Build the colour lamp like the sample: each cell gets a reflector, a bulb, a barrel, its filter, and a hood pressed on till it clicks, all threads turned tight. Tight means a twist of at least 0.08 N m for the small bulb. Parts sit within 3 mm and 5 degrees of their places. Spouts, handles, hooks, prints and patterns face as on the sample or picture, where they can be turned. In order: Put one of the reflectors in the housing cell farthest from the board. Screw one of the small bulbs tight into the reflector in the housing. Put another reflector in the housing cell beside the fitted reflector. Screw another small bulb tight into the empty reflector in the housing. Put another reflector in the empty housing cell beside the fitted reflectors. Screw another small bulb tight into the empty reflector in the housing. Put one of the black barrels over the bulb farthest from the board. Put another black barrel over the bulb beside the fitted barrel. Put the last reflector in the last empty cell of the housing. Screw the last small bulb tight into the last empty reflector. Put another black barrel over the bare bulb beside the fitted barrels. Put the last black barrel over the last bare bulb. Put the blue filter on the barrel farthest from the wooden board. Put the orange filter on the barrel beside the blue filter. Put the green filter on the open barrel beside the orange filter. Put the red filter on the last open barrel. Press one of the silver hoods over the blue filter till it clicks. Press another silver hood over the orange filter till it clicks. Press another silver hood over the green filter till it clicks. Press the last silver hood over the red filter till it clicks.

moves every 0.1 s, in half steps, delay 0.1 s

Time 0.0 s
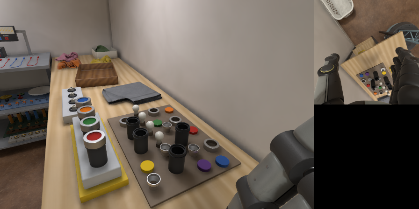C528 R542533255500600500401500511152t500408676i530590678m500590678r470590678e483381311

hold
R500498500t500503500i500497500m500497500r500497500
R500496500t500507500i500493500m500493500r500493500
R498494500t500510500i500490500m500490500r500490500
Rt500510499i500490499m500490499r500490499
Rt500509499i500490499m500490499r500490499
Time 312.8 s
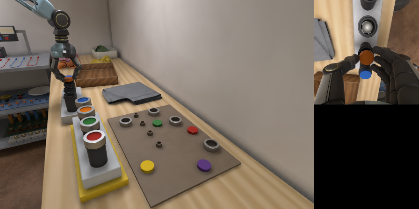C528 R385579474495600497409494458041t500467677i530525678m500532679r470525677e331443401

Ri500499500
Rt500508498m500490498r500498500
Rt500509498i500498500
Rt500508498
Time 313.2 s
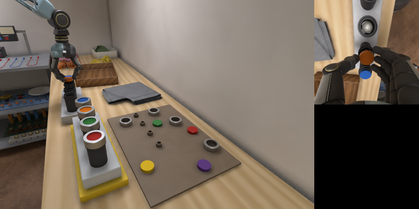C528 R385579474495600497409494458041t500468676i530524678m500532679r470524677e331443401

Rm500490498
Rt500504499i500501500m500491498r500501500
R500506500502500500500t500503499i500502500m500492498r500502500
R500512500
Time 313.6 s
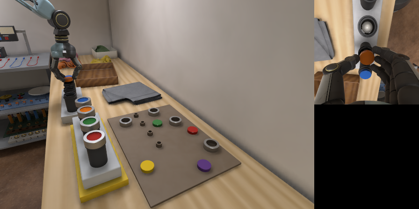C528 R385579474495600498409494458041t500468676i530523678m500533679r470524677e331443401

R500516500m500493498
R502514500t500506499i500499500m500490498r500499500
R502512500t500509498i500498499m500489497r500498499
R502510500t500510497i500497499r500497499
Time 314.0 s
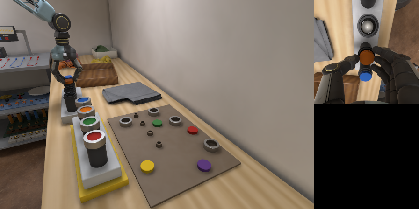C528 R385582474494600498409494458041t500468676i530524678m500532679r470525677e331444402

R500508500t500509498
R500508500t500507498i500499500r500499500
Rm500490498
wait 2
Rt500503499m500495499
R498504500t500499500m500499500
Ri500501500m500501500r500501500
hold
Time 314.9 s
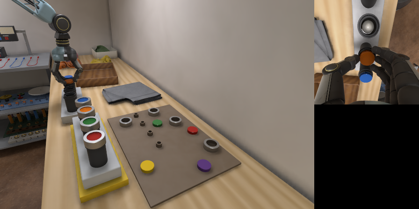C528 R385583474494600498409494458042t500468675i530522677m500534678r470522677e332445402

R500502500t500499500i500502500m500501500r500502500
Ri500502500m500501500r500502500
Rt500495500i500506500m500505500r500506500
Rt500490500i500513501m500508500r500513501
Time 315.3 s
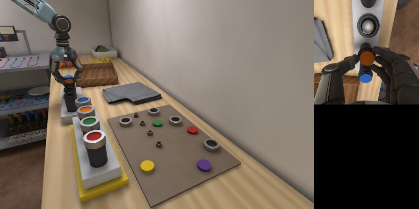C528 R385584474495600498409494458045t500467675i530524677m500535679r470524677e332445402

Rt500487500i500516501m500510500r500516501
Rt500491501i500514501r500513501
Rt500496500m500503499r500508500
Rt500500501i500503500m500499499r500503500
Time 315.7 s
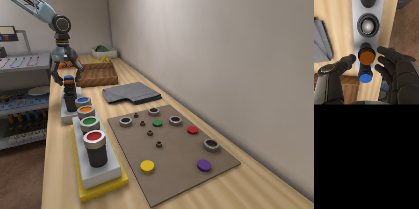C528 R385584474495600498409494458065t500456676i530539678m500544679r470539678e332445403

R502490498t500499500i500503500m500500499r500503500
R505478497500498500500i500502500m500499500
R520462489500494500500
R542452481500490500500t500499500
